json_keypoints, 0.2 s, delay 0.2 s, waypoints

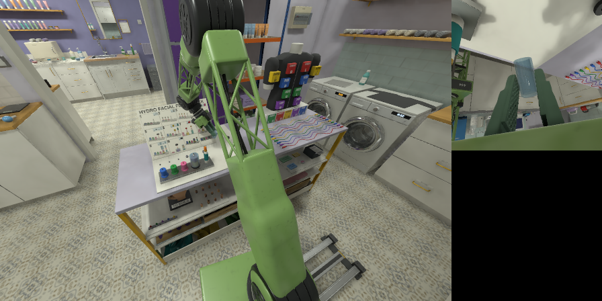R 746 30 1002, -29 -51 -81, 88 -48 -1, 24. Base. Head -16 40. Camera 22 172 1495, 74 -21 -64, -27 -96 0
{"arm": {"points": [781.0, 91.1, 1099.3, 727.2, 40.8, 1002.1, 765.6, 19.7, 1001.6]}, "base": [0.0, 0.0, 0.000], "head": [-0.273, 0.697]}

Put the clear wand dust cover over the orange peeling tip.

{"arm": {"points": [753.6, 153.8, 1104.5, 669.8, 100.3, 1034.1, 699.7, 70.7, 1033.5]}, "base": [0.1, -0.4, 0.000], "head": [-0.287, 0.698]}
